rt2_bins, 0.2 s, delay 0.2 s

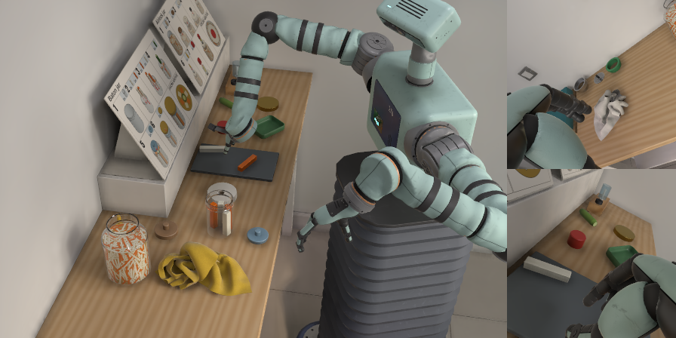R 430 -343 113, 31 -16 -94, -45 -89 0, 14, tips 12 21 105, 13 57 105, 5 37 62. L 356 435 433, 0 0 -100, -100 0 0, 81, tips 13 10 103, 18 -89 104, 3 -90 105. Base. Camera 695 1378 1383, -16 -77 -61, -98 19 2

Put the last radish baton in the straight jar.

0 130 92 118 131 134 148 212 128 128 128 128 128 128 128 128 128 128 128 128 128 128 128 0 128 128 128 128 128 128 128 128 128 128 128 128
